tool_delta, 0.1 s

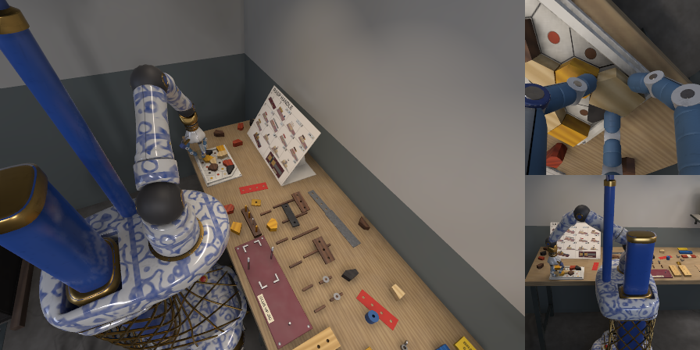R -275 801 876, 10 100 1, -59 5 80, 35, tips 0 -25 146, 22 12 146, -23 13 146. Base. Camera 842, 3 74 68, 100 -4 0

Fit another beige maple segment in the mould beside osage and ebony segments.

R500500501500500500485t500503499i494498498m505499499 B500500500
